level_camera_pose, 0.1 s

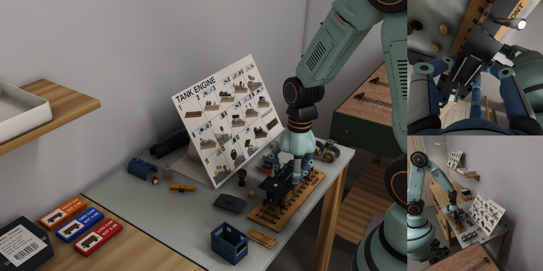R 220 653 844, -2 100 -4, 80 -1 -60, 35, tips 0 -44 147, 11 11 147, -13 12 148. Base. Camera 744, -2 52 85, 100 3 0
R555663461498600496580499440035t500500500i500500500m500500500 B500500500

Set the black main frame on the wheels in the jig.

R555664461498600497580500440020t500512498i499493498m501494499
